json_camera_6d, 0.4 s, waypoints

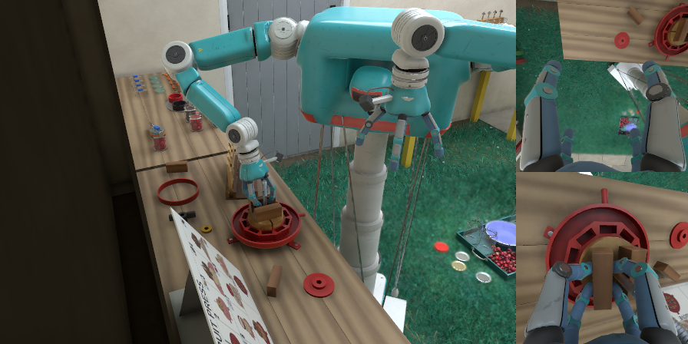R 12 83 1261, 27 91 30, -41 39 -82, 31, tips 0 -22 123, 23 0 123, 0 23 123, -22 0 122. L 269 -50 818, 3 84 53, -93 -17 32, 126, tips 0 73 123, 73 0 123, 0 -73 123, -73 0 123. Base. Camera 1664, -3 -85 -53
{"right": {"position": [0.012, 0.083, 1.261], "rotation": [0.873, -0.093, -0.479, -0.410, 0.393, -0.823], "gripper": 0.031, "thumb": [0.000, -0.022, 0.123], "index": [0.023, 0.000, 0.123], "middle": [0.000, 0.023, 0.123], "ring": [-0.022, 0.000, 0.122]}, "left": {"position": [0.269, -0.050, 0.818], "rotation": [-0.359, 0.510, -0.782, -0.933, -0.165, 0.320], "gripper": 0.126, "thumb": [0.000, 0.073, 0.123], "index": [0.073, 0.000, 0.123], "middle": [0.000, -0.073, 0.123], "ring": [-0.073, 0.000, 0.123]}, "base": [0.000, 0.000, 0.000]}

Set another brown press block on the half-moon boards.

{"right": {"position": [0.012, 0.084, 1.262], "rotation": [0.873, -0.098, -0.479, -0.410, 0.386, -0.826], "gripper": 0.032, "thumb": [0.000, -0.024, 0.123], "index": [0.024, 0.000, 0.123], "middle": [0.000, 0.024, 0.123], "ring": [-0.024, 0.000, 0.122]}, "left": {"position": [0.270, -0.049, 0.818], "rotation": [-0.359, 0.509, -0.782, -0.933, -0.165, 0.320], "gripper": 0.126, "thumb": [0.000, 0.073, 0.123], "index": [0.073, 0.000, 0.123], "middle": [0.000, -0.073, 0.123], "ring": [-0.073, 0.000, 0.123]}, "base": [0.000, 0.000, 0.000]}
